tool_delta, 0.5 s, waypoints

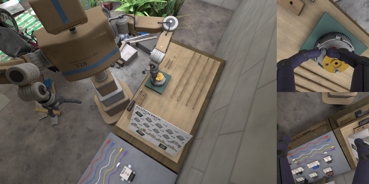R -412 687 197, 0 100 0, 87 0 49, 126, tips 0 -74 146, 0 74 147. L 81 982 522, 0 100 0, -14 0 99, 9, tips 0 14 130, 0 -12 131. Base. Camera 1961, -4 92 39, 100 4 0

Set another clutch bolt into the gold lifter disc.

R500501500 L445556505499500408491t500493496i500510494 B500500500
